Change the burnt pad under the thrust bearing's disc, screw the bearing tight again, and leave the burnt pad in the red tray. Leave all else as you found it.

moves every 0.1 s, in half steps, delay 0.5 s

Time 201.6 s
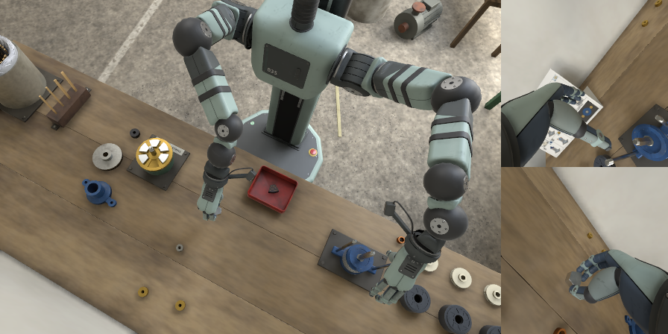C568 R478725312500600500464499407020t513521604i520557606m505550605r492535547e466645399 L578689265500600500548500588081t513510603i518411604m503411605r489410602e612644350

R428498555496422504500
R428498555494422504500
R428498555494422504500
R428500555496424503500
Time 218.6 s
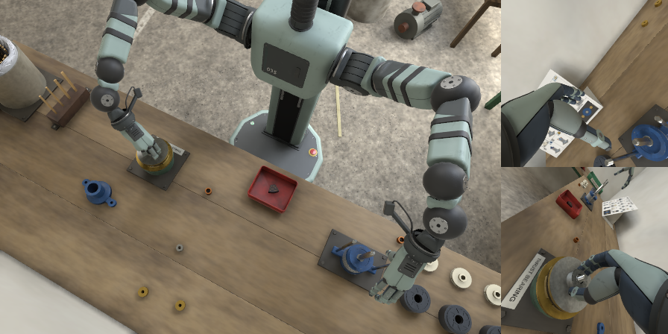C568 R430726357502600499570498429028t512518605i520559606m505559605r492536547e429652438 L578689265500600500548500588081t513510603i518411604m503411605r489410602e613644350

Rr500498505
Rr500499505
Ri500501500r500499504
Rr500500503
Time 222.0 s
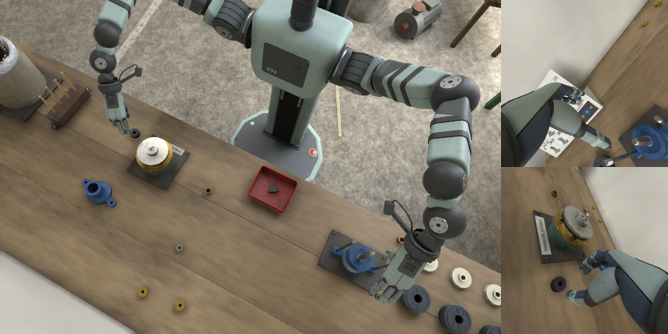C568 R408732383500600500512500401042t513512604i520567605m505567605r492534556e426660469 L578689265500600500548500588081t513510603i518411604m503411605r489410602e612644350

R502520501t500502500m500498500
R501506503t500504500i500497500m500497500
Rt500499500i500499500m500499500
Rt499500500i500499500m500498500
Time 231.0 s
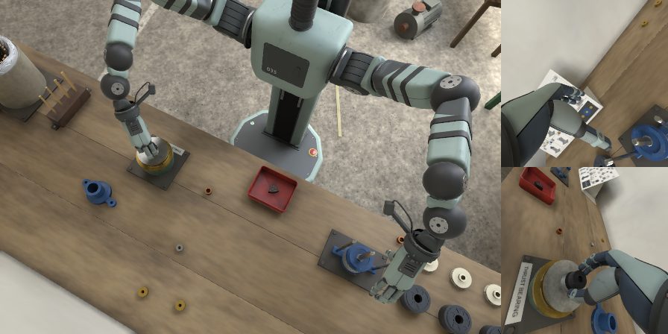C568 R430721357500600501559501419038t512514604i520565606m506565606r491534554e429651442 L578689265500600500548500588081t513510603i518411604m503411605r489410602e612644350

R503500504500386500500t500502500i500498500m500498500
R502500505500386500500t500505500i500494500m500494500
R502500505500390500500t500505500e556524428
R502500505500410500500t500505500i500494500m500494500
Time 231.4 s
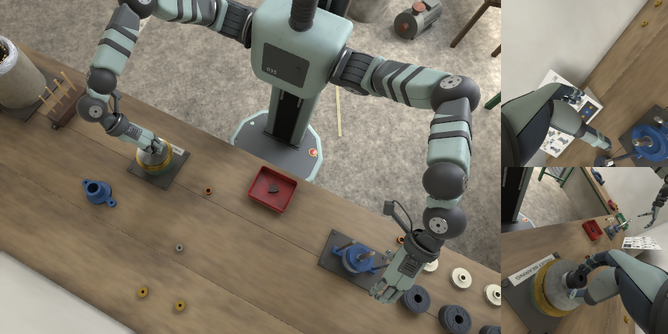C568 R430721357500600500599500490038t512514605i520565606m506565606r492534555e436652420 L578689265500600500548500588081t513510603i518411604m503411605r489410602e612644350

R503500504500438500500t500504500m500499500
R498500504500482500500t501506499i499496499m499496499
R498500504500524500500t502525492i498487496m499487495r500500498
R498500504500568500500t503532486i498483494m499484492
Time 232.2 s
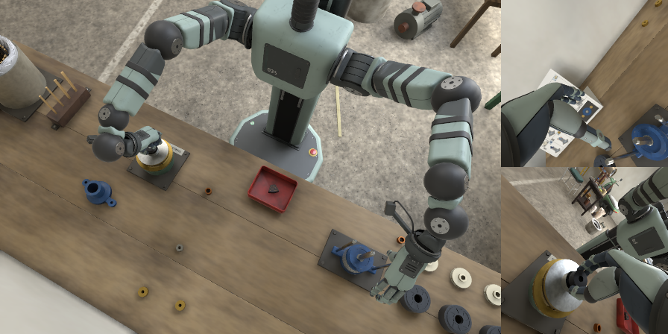C568 R431721357500600500561500579023t512521604i520558605m505557605r492534555e450657400 L578689265500600500548500588081t513510603i518411604m503411605r489410602e612644350

R500496504500616500500t505520494i498488497m499490497r500500498
R500496504500616500500t505515496i498491498m500492498r500500498
R501494503500616500500t505510497i498493498m500494498r500500498e458504606
R501496503498616499500t504508498i498494498m500496498r500501498
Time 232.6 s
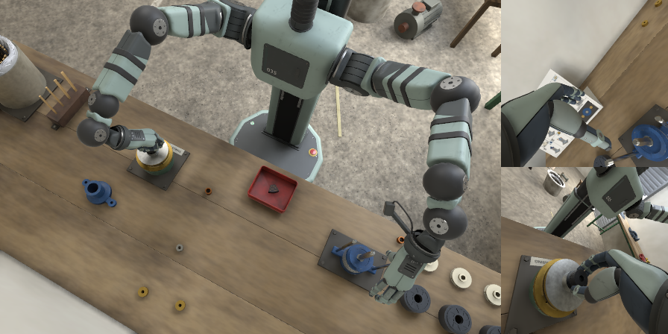C568 R430722357500600500599500516021t511522604i521557605m506556605r492534552e439654413 L578689265500600500548500588081t513510603i518411604m503411605r489410602e612644350

R501496503498616499500t503506499i499495499m500497499
R503494504500618500500t503505499
R503496504500616500500t503510498i499492499m500495499r499501500
R502498501498616499500t503517495i498489497m500492497
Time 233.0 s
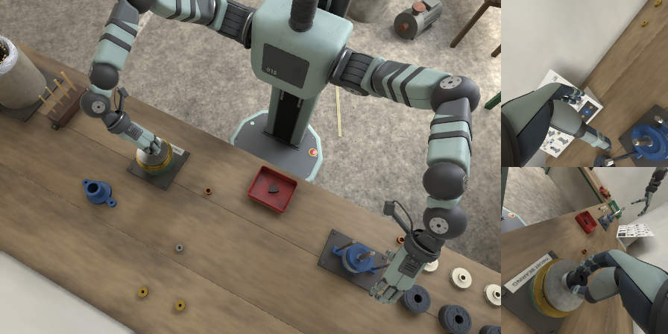C568 R430722357500600501578501438022t511522604i520557605m505556605r492534549e430652436 L578689265500600500548500588081t513510603i518411604m503411605r489410602e612644350

R502498501498616499500r500501499
R504498502500616500500t503514497i499491498m500494498r500501499
R504498502500612500500t502510498i499494499m500496499e569452398
R502498501499594502500t501503500i500498500m500499500
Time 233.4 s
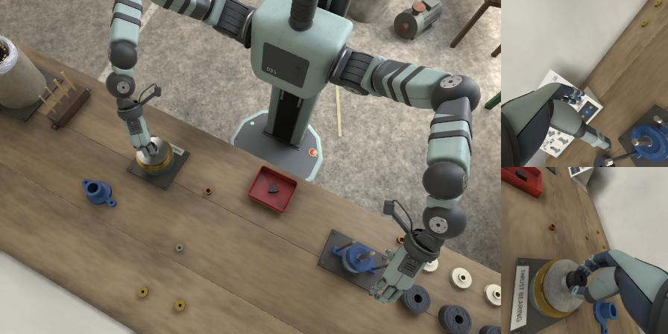C568 R430722357500600501506501400023t512521604i520557606m505557606r492535548e428651448 L578689265500600500548500588081t513510603i518411604m503411605r489410602e612644350

R502500501499568502500t500500499i499500500m500500499r500499501
R502500501500538500500t501500500i500501500m500501500
Rt501500500
R501498503500502500500t501500500i500501500m500501500
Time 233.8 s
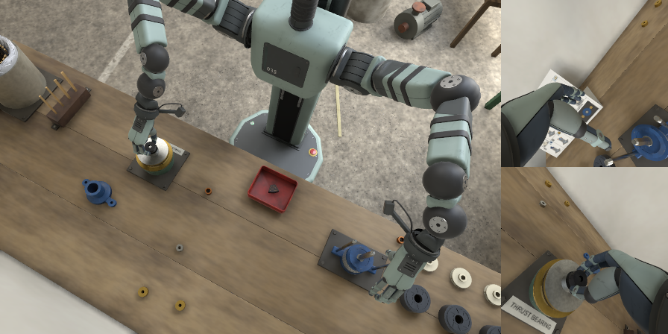C568 R430722357501600501431501428023t512521604i520557606m505556605r491536547e438641435 L578689265500600500548500588081t513510603i518411604m503411605r489410602e612644350

Rt501498500i500503500m500503500
Rt501494500i500507500m500507500r500500502
R499500502t501494500i500505499r500499504
Rt501497500m500503499r500499505
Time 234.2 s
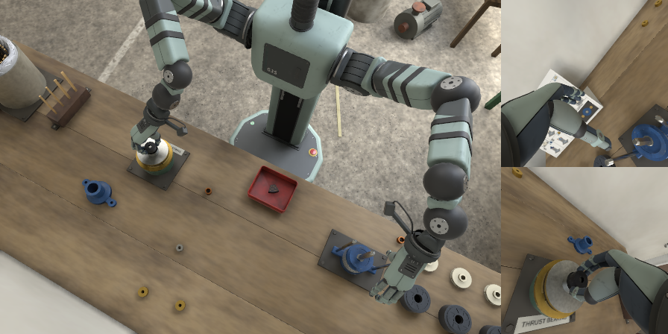C568 R431722357500600500411500454026t511519604i520558606m505558606r491535548e445639425 L578689265500600500548500588081t513510603i518411604m503411605r489410602e612644350

Rr500499504
R500498504500486500500t500501500r500500503
R500498504500468500500r500500502
R498498504500438500500
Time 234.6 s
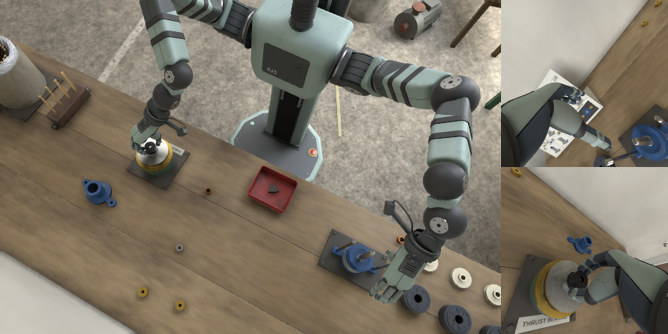C568 R431722357500600500411500454034t512516604i520563606m505563606r491535549e445638425 L578689265500600500548500588081t513510603i518411604m503411605r489410602e612644350

R498498504500408500500
R496496504500390500500e428556594
R498498504499384502500
R499498502497384501500
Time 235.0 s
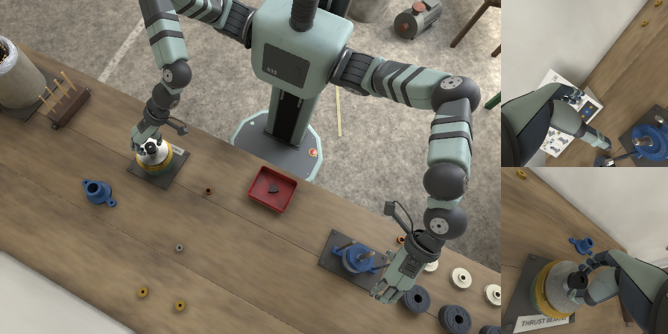C568 R431722357500600500417500445037t512514604i520564605m505564605r491534555e443639428 L578689265500600500548500588081t513510603i518411604m503411605r489410602e612644350

R500498500499384502500
R499498502499384502500
R501500503499384502500
R503500504500386500500
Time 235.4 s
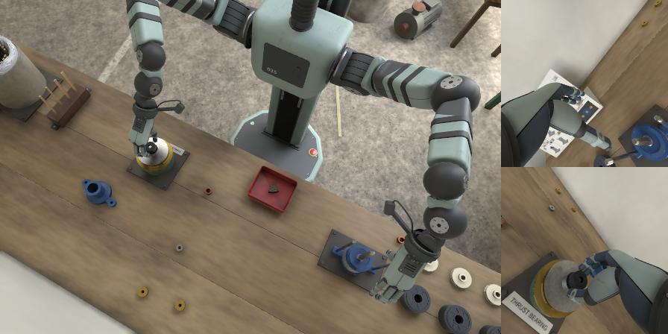C568 R431722357500600501465501406037t512514604i520564605m505564605r491534555e433645442 L578689265500600500548500588081t513510603i518411604m503411605r489410602e612644350

R503500504500384500500
R504500502500384500500
R504500502500384500500
R503500504500384500500
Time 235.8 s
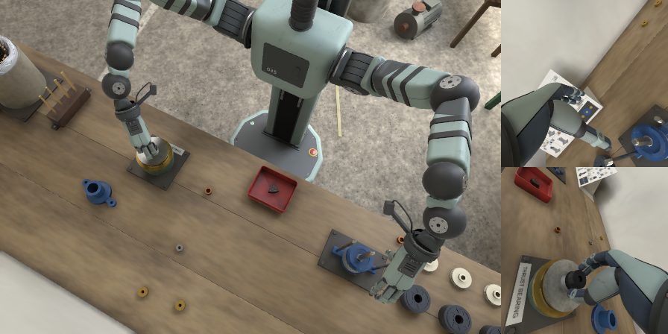C568 R430722357500600500546500411037t512514604i520564605m505564605r491534555e428652446 L578689265500600500548500588081t513510603i518411604m503411605r489410602e612644350

R502500505500386500500t500501500
R502500505500386500500t500505500i500496500m500496500
R502500505502388501500e559524422
R502500505502406501500t500505500i500496500m500496500
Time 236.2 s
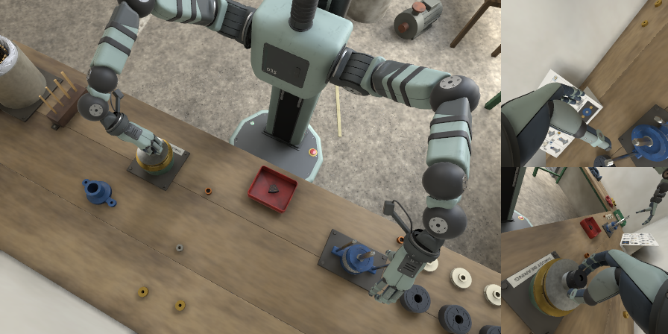C568 R430722357500600500599500486037t512514604i520564605m505564605r491534555e435652421 L578689265500600500548500588081t513510603i518411604m503411605r489410602e612644350

R503498504500430500500t500504500i500496500m500496500
R500500504500472500500t500504500i500496500m500496500
R498500504500514500500t501511497i499496499m500496499
R498500504498560499500t503529489i498488496m500489495r500500498
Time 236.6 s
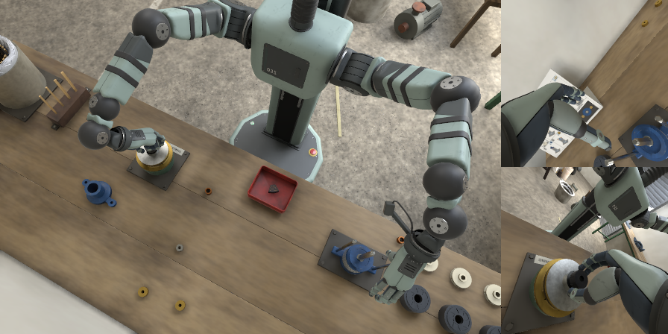C568 R430722357500600500583500556033t512517604i520562605m505562605r491534555e444656407 L578689265500600500548500588081t513510603i518411604m503411605r489410602e612644350

R500500504498594499500t505540479i497481493m499482491
R500498504500612500500t505537481r500500498
R503496504500616500500t505539479i498479492m500480491r500500498
R504496502500614500500t505536481i498480493m501481492r500500498
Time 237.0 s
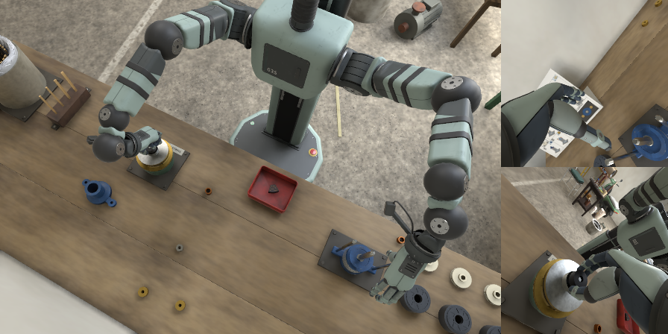C568 R431721357500600501556500583026t513520605i520558605m505558605r491534555e452657399 L578689265500600500548500588081t513510603i518411604m503411605r489410602e613644350

R504496502500614500500t504534483i498482494m500483493r500500498
R501496503498614499500t504532485i497485495m499485494r500500498e448500608
R502496501498614499500t502525490i498488497m500488496r500500498
R500494500500614500500t501518494i499492498m501492497r500501498
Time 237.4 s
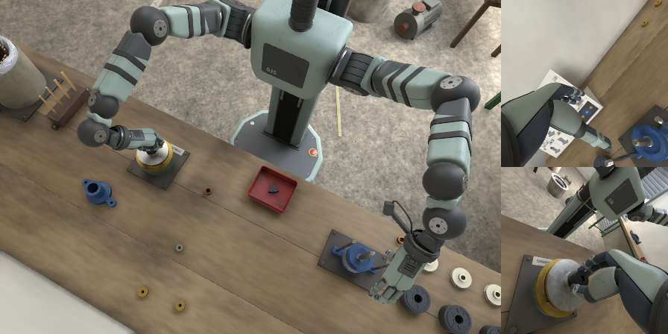C568 R430722357500600500596500529021t513524604i519557605m503557604r491534553e443655408 L577689265500600500548500588081t513510603i518411604m503411605r489410602e612644350

R500494500500614500500t501512497i499494499m500494499r500501498
R500496500498616499500t501508498i499496499m500496499r500501498
R500496500498616499500t501506498i499497499m500497499r500501498
R500496500500616500500t501508498m500495498e516476495
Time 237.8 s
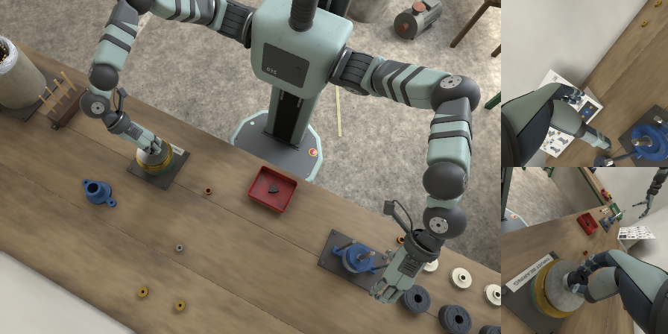C568 R430722357500600500586500449021t513523604i520557605m505558605r491534550e432652430 L578689265500600500548500588081t513510603i518411604m503411605r489410602e612644350

R500498500500616500500t501513497i499493499m500493498
R500498500500616500500t502522493i498488497m499488496r500500501
R500498500500614500500t503526490i498487496m499487495
R500500500500598500500t501511497i499495498m500495498r500500501
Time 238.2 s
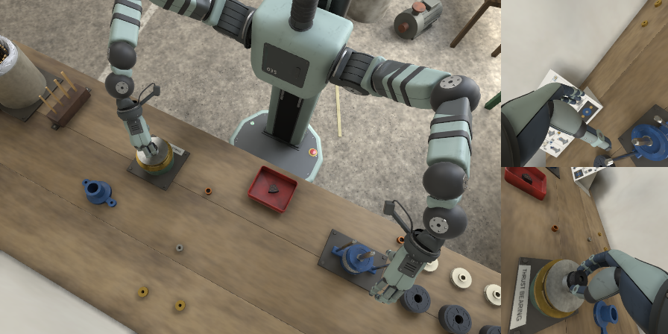C568 R431722357501600501520500402024t512522604i520558605m505558605r491535548e427653447 L578689265500600500548500588081t513510603i518411604m503411605r489410602e612644350

R499500502498574499500t500499500i500501500m501501500r500500499
R498498504498530499500i500502500m501502500
R498498504500486500500t501499500i500502500
R497498505500442500500t501499500i500502500m500501500e452522556
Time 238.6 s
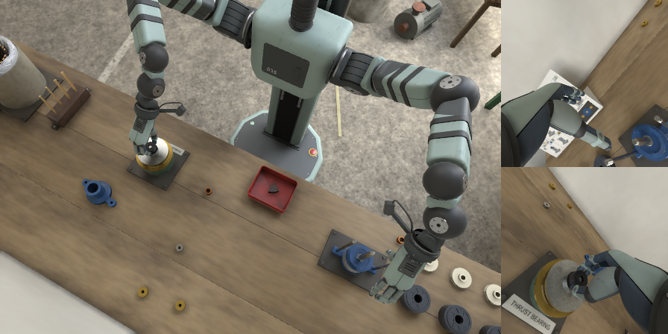C568 R431722357500600501441501419022t513522604i520557605m505558605r491536547e433645441 L578689265500600500548500588081t513510603i518411604m503411605r489410602e612644350

R497498505500408500500t500498500i500503500m500503500
R496498504500388500500t500495500i500505500m500504500r500499502
R498498504498384499500t500494500r500499504
R500498500498384499500t500496500m500502500r500500505
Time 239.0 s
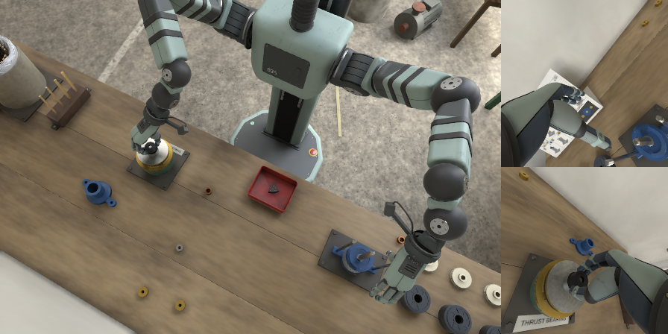C568 R431722357500600500415500447026t512520604i520559605m505560605r491536547e444639427 L578689264500600500548500588081t513510603i518411604m503411605r489410602e612644350

R500498500497384501500t500499500r500499505
R502500501499384502500r500499504
R501500503499384502500r500499503
R502498501500386500500r500500502
